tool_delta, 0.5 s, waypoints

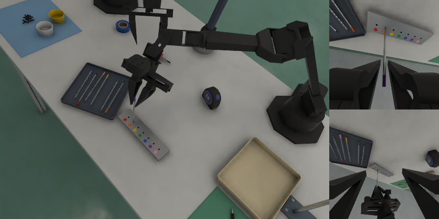R 18 544 603, 5 82 -58, 100 1 10, 66. L -8 581 385, -34 77 -55, 84 -1 -54, 13. Camera 713, 11 84 53, 99 -14 0

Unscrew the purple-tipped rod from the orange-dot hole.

R500500500 L498500495556499570500
